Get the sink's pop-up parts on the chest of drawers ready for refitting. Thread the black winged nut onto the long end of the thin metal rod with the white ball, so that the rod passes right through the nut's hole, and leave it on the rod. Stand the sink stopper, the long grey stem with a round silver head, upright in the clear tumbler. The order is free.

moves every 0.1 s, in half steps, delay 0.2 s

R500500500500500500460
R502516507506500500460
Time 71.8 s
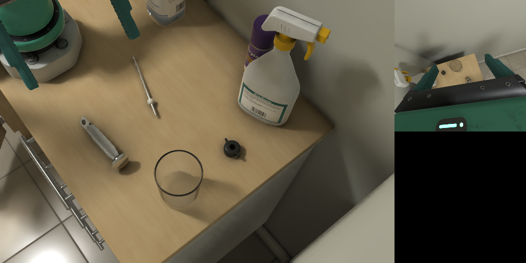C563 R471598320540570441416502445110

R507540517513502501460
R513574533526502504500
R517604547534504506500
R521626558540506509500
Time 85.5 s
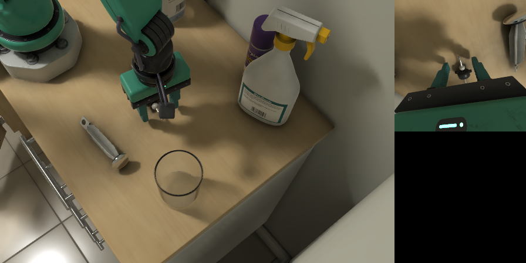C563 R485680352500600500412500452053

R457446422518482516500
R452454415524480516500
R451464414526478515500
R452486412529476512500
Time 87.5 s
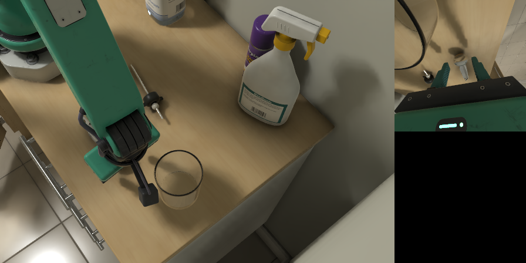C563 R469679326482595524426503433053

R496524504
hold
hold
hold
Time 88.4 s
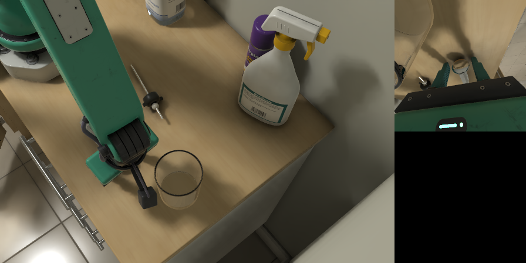C563 R468685327482595524426503433037

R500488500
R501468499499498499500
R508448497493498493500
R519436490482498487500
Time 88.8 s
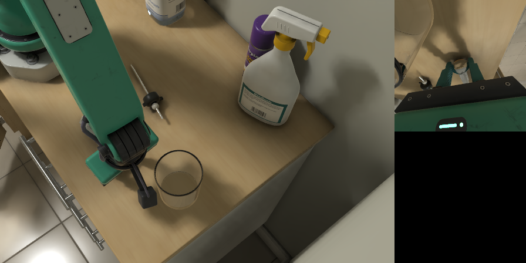C563 R469683327483595524426503433037

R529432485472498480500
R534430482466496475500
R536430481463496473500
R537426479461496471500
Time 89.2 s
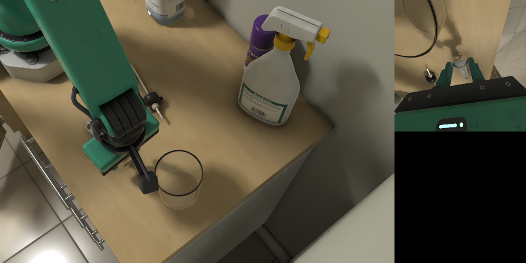C563 R472674325490599514427502432038

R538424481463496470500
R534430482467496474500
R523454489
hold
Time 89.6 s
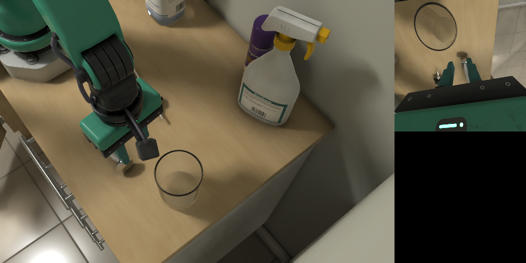C563 R479660322508599490429499429030

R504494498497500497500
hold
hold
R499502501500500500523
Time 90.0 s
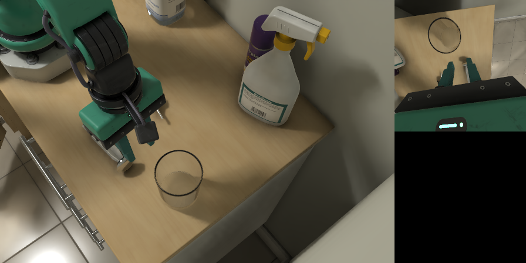C563 R480658321512598486429498429030

R486516507504500504500
R472534513509502508500
R456560520515502513500
R448574526519504514500
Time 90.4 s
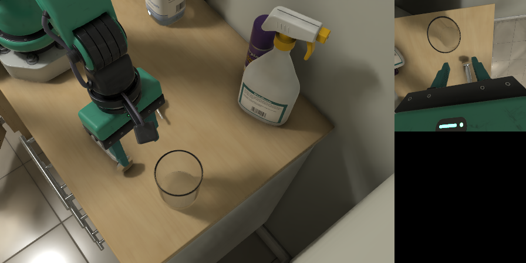C563 R479659322511598487429498429053

R459574520516502512500
R475560513
R492538503
R497522500501500501500
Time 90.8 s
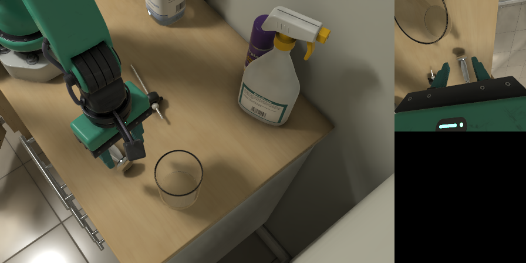C563 R472670325503600496428499430053

hold
hold
R500502500
hold
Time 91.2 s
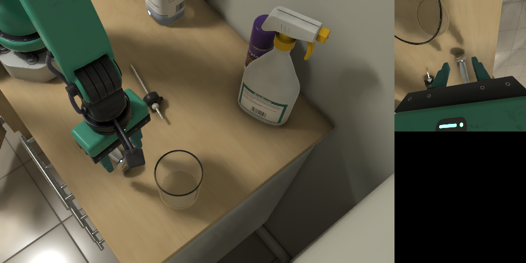C563 R471674325503600497428499430053

hold
R500516500
R500532500
R500546500
R501548499
R501544499
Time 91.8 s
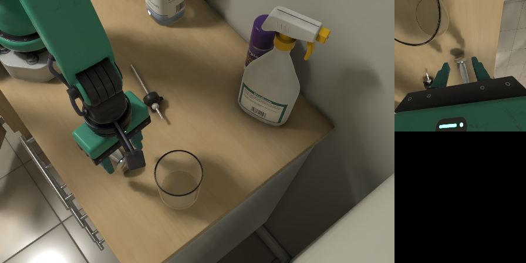C563 R471677325503600497428499430053

R501538499
R500524500
R500512500
R500504500
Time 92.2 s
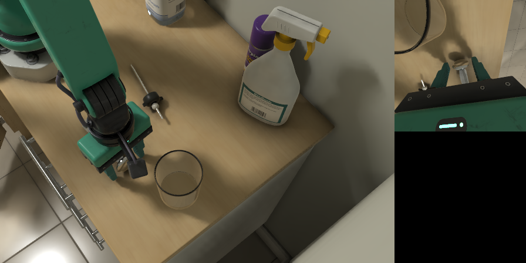C563 R471684325502600497428499430053

hold
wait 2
R500500500500500500477
hold
hold
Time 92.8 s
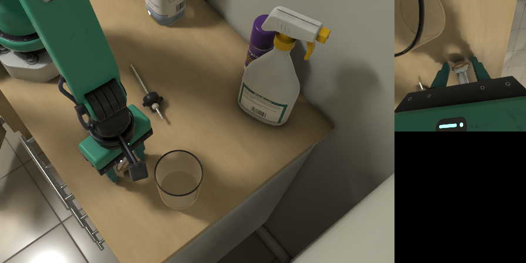C563 R471685325503600497428499430053

hold
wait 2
R496494499500502500500
R487482497500508500500
R471478493500518500500
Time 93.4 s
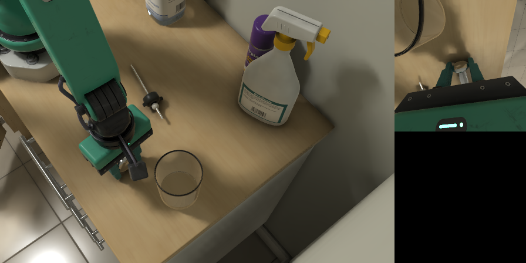C563 R471685325503600497428499430037

R451482489500530500500
R435490486500538500500
R431496484500542500500
R442504487500534500500
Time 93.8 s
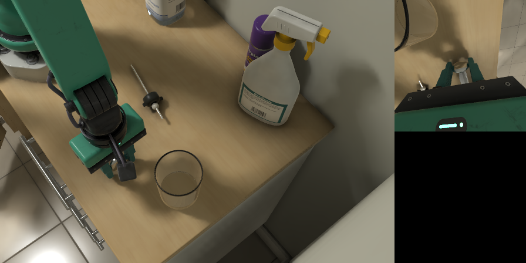C563 R467683324502600496423500437037

R463514491500522500500
R480518496
R490516499500506500500
R496510499
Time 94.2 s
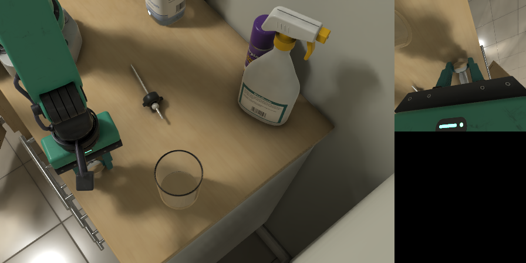C563 R457683322502600496411500454037

hold
hold
hold
R500500500500500500516
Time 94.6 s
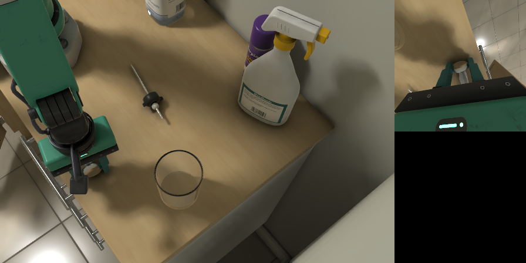C563 R457685321502600496410500456037

hold
hold
hold
R500500500501500501500
R500500500507500504500
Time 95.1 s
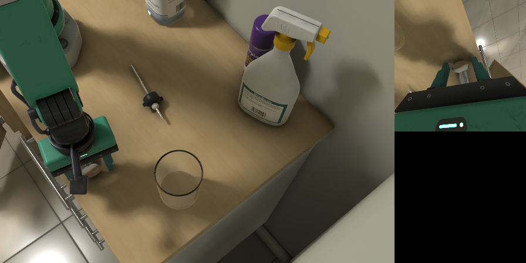C563 R457685321502600496410500456053

R499500501513500506500
R499502504522500511500
R499502504531500514500
R499502504535500518500
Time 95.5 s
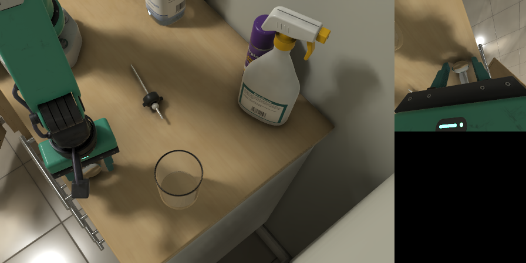C563 R456685322499600502410500456053

R499500504539500519500
R498500506539500519500
R498500506539500519500
R496498504539500519500
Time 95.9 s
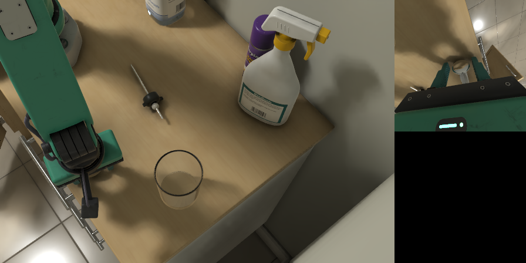C563 R456685322490597521410500456053

R497498503539500519500
R497498503539500519500
R499498504538500518500
R500498503531500514500
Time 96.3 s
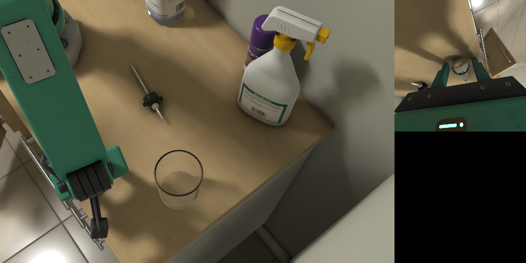C563 R456685323478587544410500456053

R500498503520500510500
R500498500513500506500
R500498500507500504500
hold
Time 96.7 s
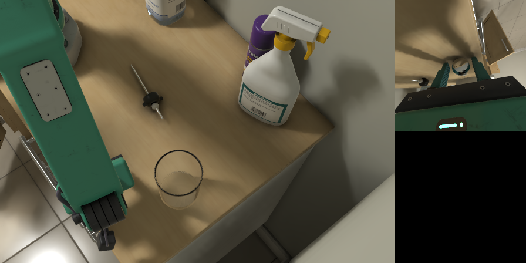C563 R456685323472578556410500455053

hold
hold
R500500500500500500477
hold
hold
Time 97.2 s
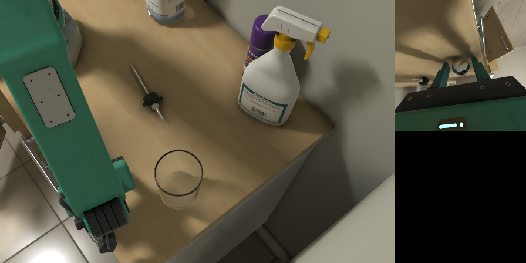C563 R456684323471577557410500455053

hold
R500496500
R501478499
R504456498497498497500
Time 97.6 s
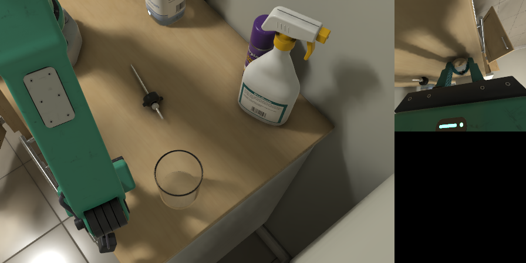C563 R456684323471577557410500455037

R517442496485494492500
R531436492475490486500
R542434489466486481500
R547432486463486478500
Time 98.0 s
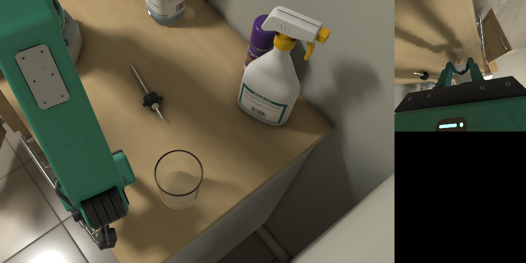C563 R458676323473581551412500453037

R549430487460486476500
R550428486460486476500
R550426486462486474500
R549424484462486474500
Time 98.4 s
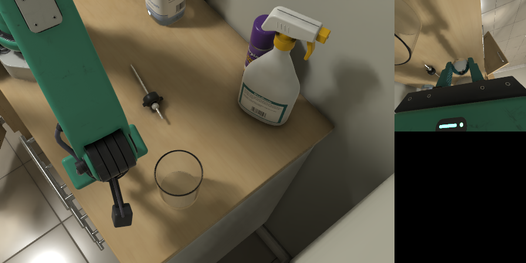C563 R466665321481594530416500446037

R550422486463486473500
R550422486463486473500
R552422487463486473500
R553424485463486473500
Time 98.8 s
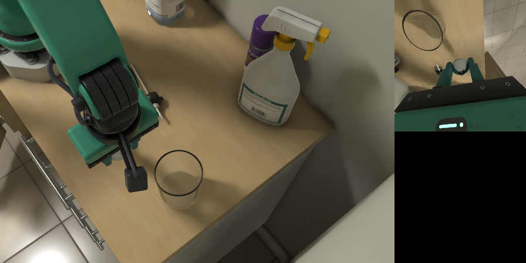C563 R474654319493599510420500440037

R554428487461488471500
R554434487463488470500
R556438488463488470500
R555446490464488471500
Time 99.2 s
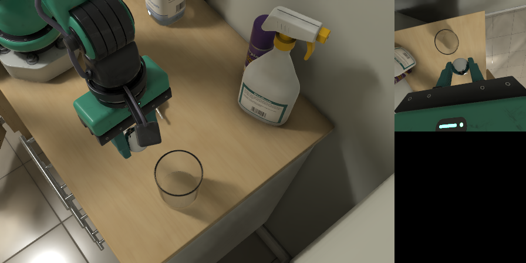C563 R484640316512598486426499433037

R556452488463488470500
R555462490464488468500
R556472491464488468500
R553482491466490470500
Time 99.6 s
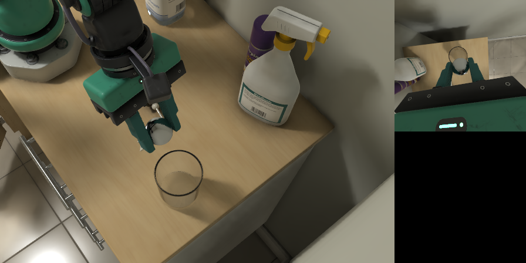C563 R493632314530590467430497429037

R543494493473492476500
R530506497481494483500
R518510497488496489500
R511510499
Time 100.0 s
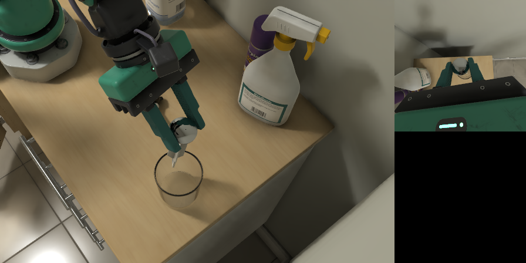C563 R500630313544578455433495426037

hold
R501504501499500499500
hold
R500500500
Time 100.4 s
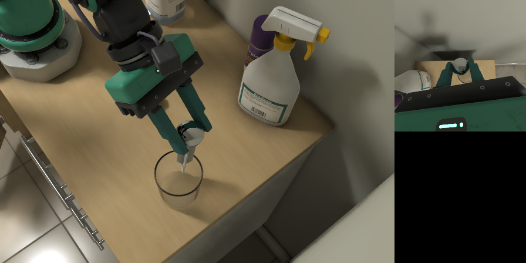C563 R502631313547575454434495425037

hold
hold
R501520501
R503540500
R504564501
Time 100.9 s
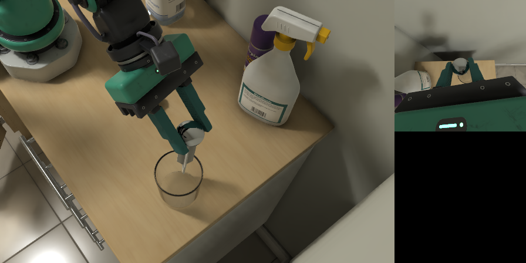C563 R502632313547575453434495425037

R506576502499498499500
R506582502
R507576504
R509564502
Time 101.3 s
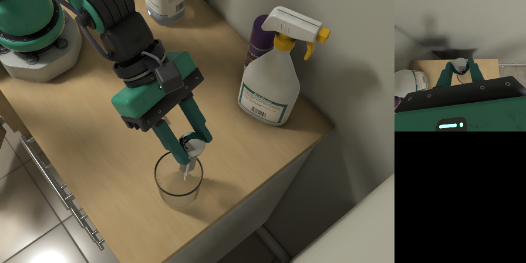C563 R502644313548575453434495425037

R509550502
R507538501500498500500
R504526501
hold
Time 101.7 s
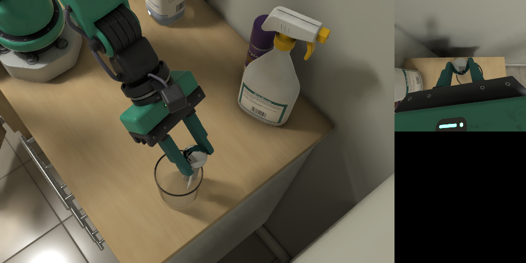C563 R504653313548574454435495424037

R500506500
hold
hold
R500502500500500500525
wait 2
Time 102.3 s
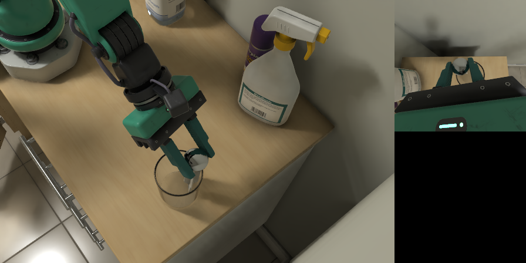C563 R504655313548574454435495424037

hold
hold
hold
R496490502
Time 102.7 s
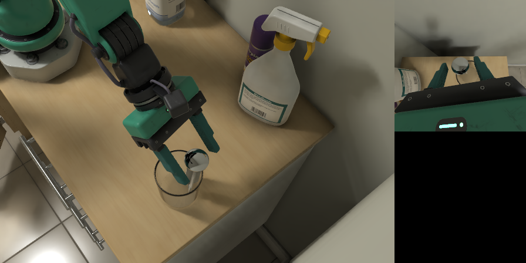C563 R504655313548574454435495424062

R489476509
R483456517
R476440524
R472430529
R469426529
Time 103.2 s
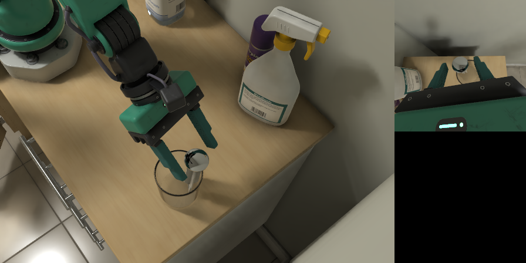C563 R503652314548574454435495424062

R471430527
R474440523
R483458517
R491476510
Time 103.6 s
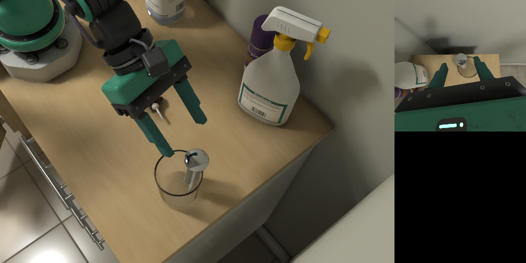C563 R498640319548574454435495424062

hold
hold
hold
hold
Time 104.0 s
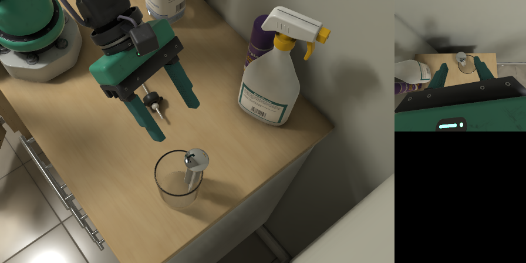C563 R496635321548574454435495424062

hold
hold
hold
hold
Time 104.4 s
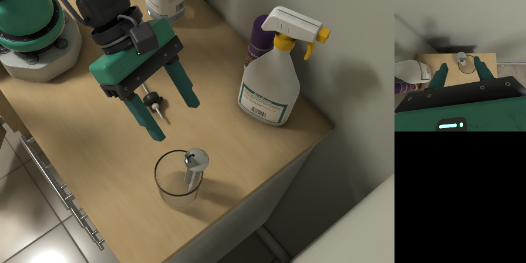C563 R496634321548574454435495424062

hold
hold
hold
hold
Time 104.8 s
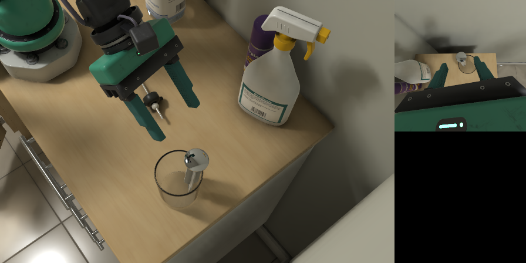C563 R496634321548574454435495424062

done
